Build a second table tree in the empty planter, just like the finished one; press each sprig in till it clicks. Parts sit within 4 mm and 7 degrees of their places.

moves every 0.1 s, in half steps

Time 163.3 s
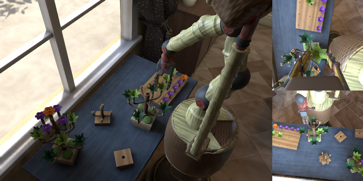C549 R547763495494600498591504460058e596619439

R520516506
R509518500498500505500
R502518495
R501520493501500502500
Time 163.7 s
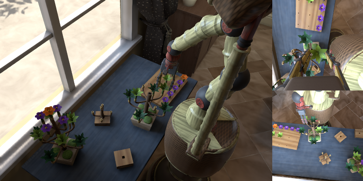C549 R550765496490599496591507459059e595620440

R500522491
R498522492
hold
R497520493
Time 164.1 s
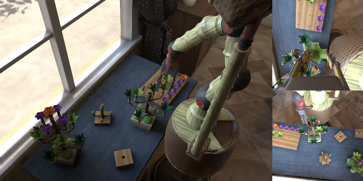C549 R550765495489599497591508459059e596620440

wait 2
R496512495
R494504496
R481494493503500492500
R471486492506500486500
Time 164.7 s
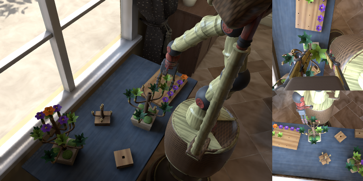C549 R549765495492600497591506459059e596620440

R471486490506500486500
R479488493505500491517
R489492496
R499496498503500501500
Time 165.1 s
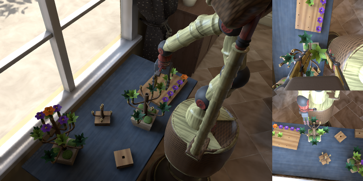C549 R544762494500600500592500460060e594619441

hold
hold
hold
R500498500
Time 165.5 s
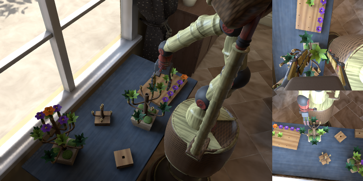C549 R544762493499600500591501460076e595619440

hold
hold
hold
R504488498
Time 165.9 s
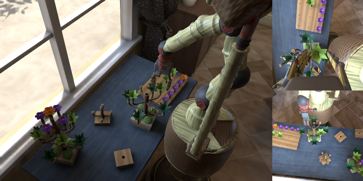C549 R544762493499600500591501460076e595619440

R502474499
R503456501
R504444505499500498504
R509432529
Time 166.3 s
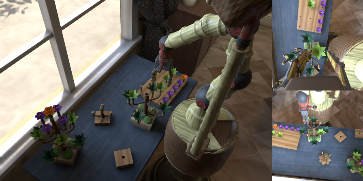C549 R544753494500600500592500460076e599618436

R516430557498502501500
R526456585498504501500
R533494602500506500500
R533530606501508497500
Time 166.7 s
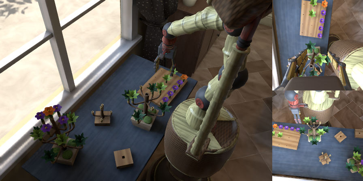C549 R549747511499600500590501457080e596618438

R533550600501508497500
R531564592501506497500
R531570587502506499500
R529576584502508499500
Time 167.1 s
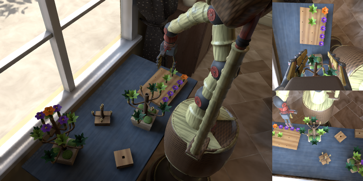C549 R555760531500600498588500452080e587621458

R528578582504508500500
R527582578504506498500
R526582576502506499500
R525584575502506499500
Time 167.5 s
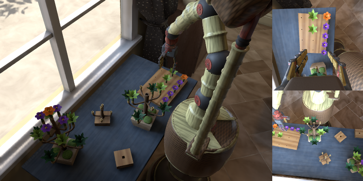C549 R560777547500600498585499448080e582629479

R525584575504506500500
R524586573504506500500
R522586569502508499500
R521586566502508499500
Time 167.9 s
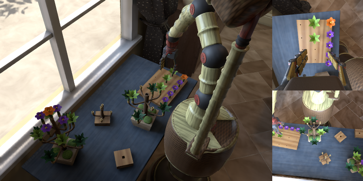C549 R564794563500600498583499444080e581641499

R521586561
R516578548504504500500
R513564536
R508546521
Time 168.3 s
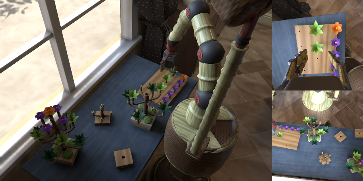C549 R567810573500600499581499442080e580653513

R503530512502500499500
R502516504
hold
hold
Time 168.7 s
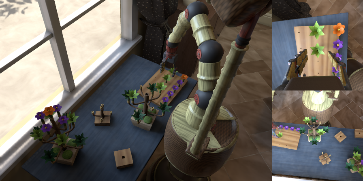C549 R568813574500600499581499442080e580657516

hold
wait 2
R498496496
hold
hold
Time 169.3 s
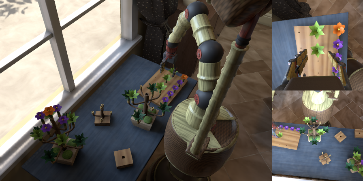C549 R567813574500600499581499442080e580657516

hold
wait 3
R499510498
R499526498
R498542496501502502500
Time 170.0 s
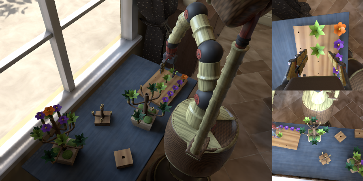C549 R567816574500600499581499442080e579659518

R499546498
R501538497
R501526497
R501510497
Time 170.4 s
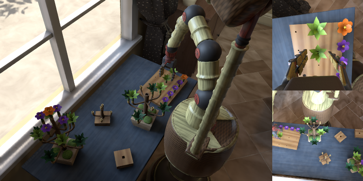C549 R567824574500600500581500441080e579665522

R500502496
hold
R501496497500500500462
hold
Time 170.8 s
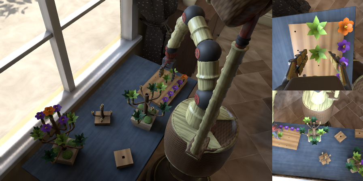C549 R567825574500600500581500441080e579665522

hold
hold
hold
hold
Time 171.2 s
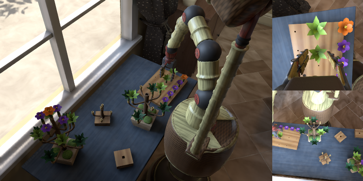C549 R567825574500600500581500441067e579665522

hold
hold
hold
hold
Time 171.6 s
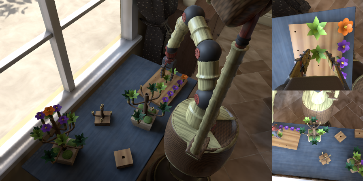C549 R567825574500600500581500441056e579665522

hold
hold
hold
hold
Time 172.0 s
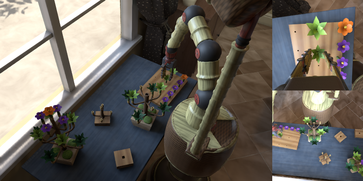C549 R567824574500600500581500441046e579665522

hold
R499490498
R499478498500500500496
R501460497
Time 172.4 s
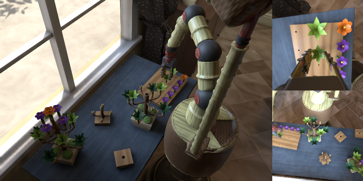C549 R567822574500600500581500441046e579664521

R499444494
R494422487
R484406477500498500500
R475400461500496500500
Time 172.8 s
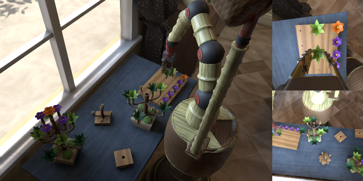C549 R565806571500600500581501442046e579653513

R466404448500496500500
R460412439500494500500
R456416437498494501500
R454420433497494499500
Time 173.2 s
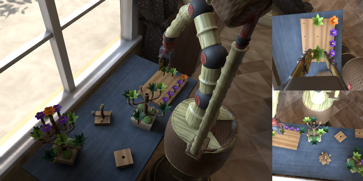C549 R557789559500600501583501445046e578640497

R453422430497496499500
R451426426498496501500
R451428426498494501500
R450430424498494501500
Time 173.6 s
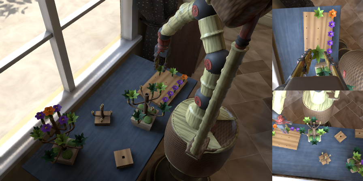C549 R547774544500600501586500448046e578630480

R449432422498494501500
R450436420498496501500
R450438420498496501500
R451440417496494502500
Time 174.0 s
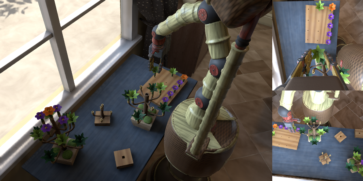C549 R536761528500600502587501451046e580623464

R454442413496494502500
R457444412498494501500
R462448407
R468454402497496499500
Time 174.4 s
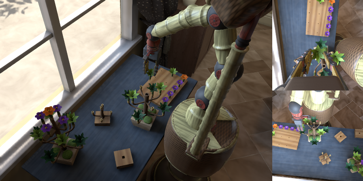C549 R528751510500600502589501454046e586620450

R477460398496494500500
R490470396496494502500
R506484393498494501500
R523502396
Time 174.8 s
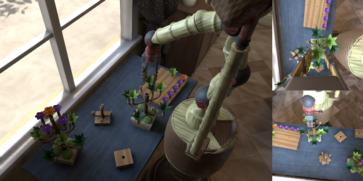C549 R526746488500600502591501458045e596618439

R533514407498496501500
R537522424
R535524443496498500500e529500486
R528518462e517498494
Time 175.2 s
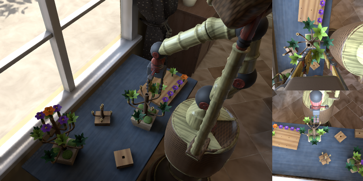C549 R533751474500600501591501460045e606619434

R520512477e512500497
R512506488e507500497
R506500495500500500500e502500499
Re500498500
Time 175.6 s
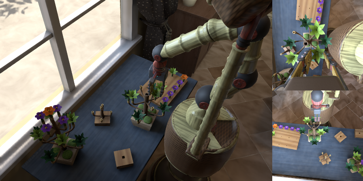C549 R535752471500600501591500460045e607619433

hold
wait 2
R505498502
R506498504
hold
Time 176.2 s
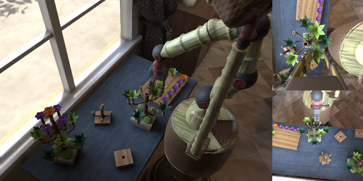C549 R535752472500600501591500460045e607619433

hold
hold
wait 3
R497500488
R491504476
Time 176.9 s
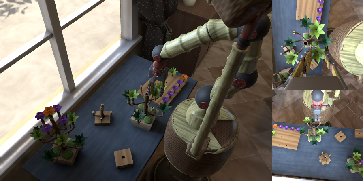C549 R534753470500600501591500459045e607619433

R484510463
R485516460498500501500
R491520471
R498522487
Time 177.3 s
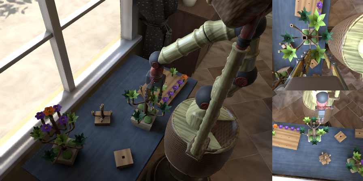C549 R531757464500600501592500460049e605619435

R501520497498500501500
R503516501
R503514501
R503514501
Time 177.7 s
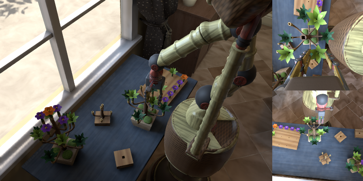C549 R531761464500600500592500460056e601619437

hold
R503500501
hold
hold
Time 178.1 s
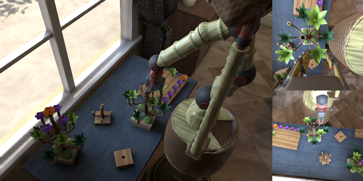C549 R531761464500600500592500460058e600619437

hold
R505502493504500503500
R509508487508500503500
R512514479513500505500e527512496
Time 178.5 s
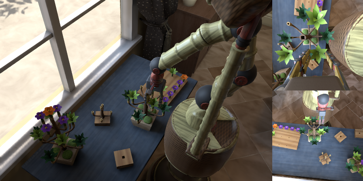C549 R532763462499600504591503460058e602619437

R513518476516500506500
R512518483512500506500
R509518496
R506518504
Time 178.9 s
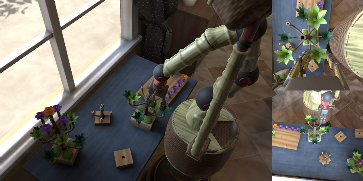C549 R533765458496599510591508460059e606621437

R504520505
R504522505
hold
R503522507
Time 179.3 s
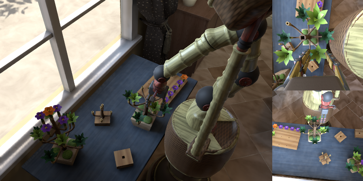C549 R534765458496599511591508460059e606621437

hold
hold
R500512509
R496504511
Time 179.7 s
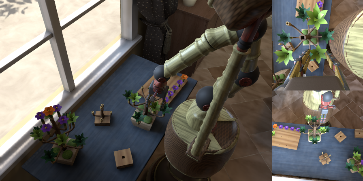C549 R533765458496599510591507460059e606621437

R492496520492500497500
R488486530485500496500
R488486530485500496500
R492488524490500498517
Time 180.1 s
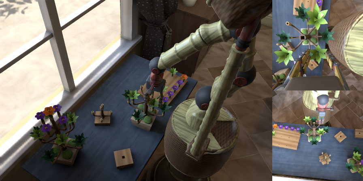C549 R531763463501600501591500459059e601620437

R495494513
R500496504499498503500
hold
hold
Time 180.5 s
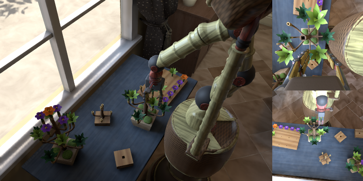C549 R531762464500600500592500460068e600620437

hold
hold
hold
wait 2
R503488501
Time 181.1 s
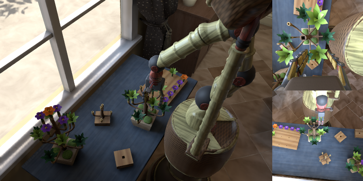C549 R531762464500600500592500460076e600620437

R503476501
R503456501
R504442505500500500504
R512426525500502500500
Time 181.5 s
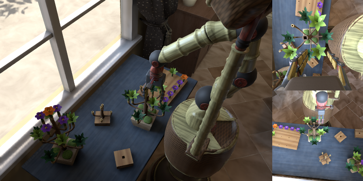C549 R531753465499600500592501460076e607620435

R523424551
R534444579499504498500
R540472596499504498500
R544502605499504498500
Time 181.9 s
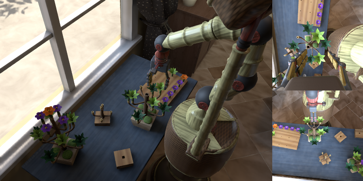C549 R537744481499600499591500458080e610619429

R544518605502504499500
R543532603504506498500
R544540601504506498500
R546546600
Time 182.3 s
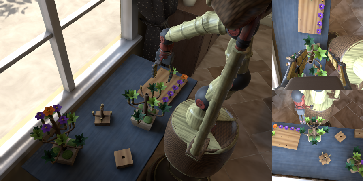C549 R546750502499600499589500454080e599619435

R543550599502504499500
R542552597504506498500
R542554595504506498500
R541556594504504498500
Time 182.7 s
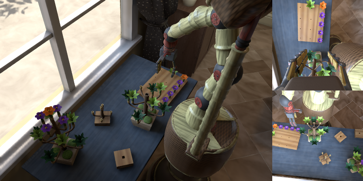C549 R554761522500600499587500451080e589621452

R540558592502504499500
R540558592502506499500
R541558594
R540558592504504498500
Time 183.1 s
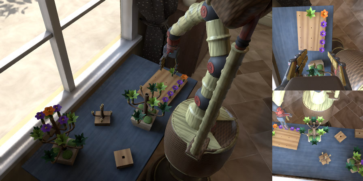C549 R561773541500600498586500449080e585626472

R539558590504504498500
R537556591504506498500
R537558591504506498500
R537560591502506499500
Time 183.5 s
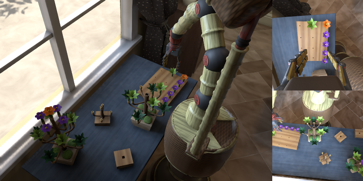C549 R569785560500600499584499445080e584636491

R538560588503504501500
R538562588503504501500
R537564586504504498500
R535566581504506498500
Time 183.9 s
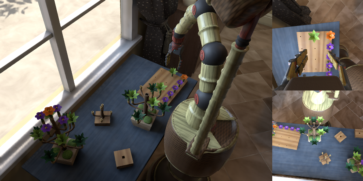C549 R576798579500600499582499443080e586648509

R529566575
R525560561
R520554546502502499500
R514542529
